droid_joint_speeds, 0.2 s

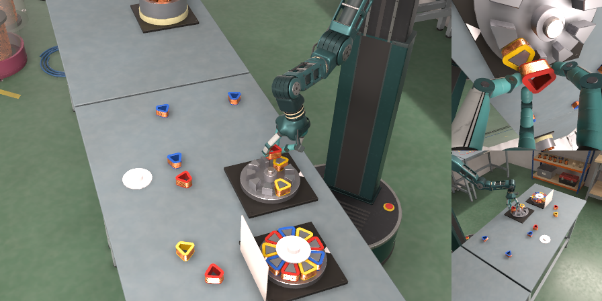R joints 9 37 60 18 -107 77, 552 -94 91, -3 -36 -93, 18 -92 35, 36, tips 0 -14 152, 43 25 154, -13 7 152. Torso joints 812. Base. Camera 1854 440 1296, -66 -36 -66, -49 87 0

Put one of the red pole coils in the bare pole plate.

[-0.30, 0.11, -0.24, 0.20, 0.57, 1.11, 0.86, 0.000, 0.000, 0.000, 0.000, 0.000, 0.000, 0.000, 0.000, 0.000, 0.000, 0.000, 0.000, 0.00]
